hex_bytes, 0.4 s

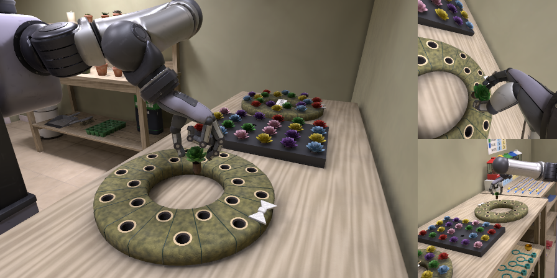R -21 194 401, 1 100 0, 100 -1 -6, 37, tips 13 14 104, 19 63 105, 5 64 105, -8 35 49. Base. Camera 1177, 0 39 92, 100 -1 0

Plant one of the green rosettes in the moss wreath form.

5B964B8557FC7FF89CBB080A8227F980080080080080080080080C7F4800800800
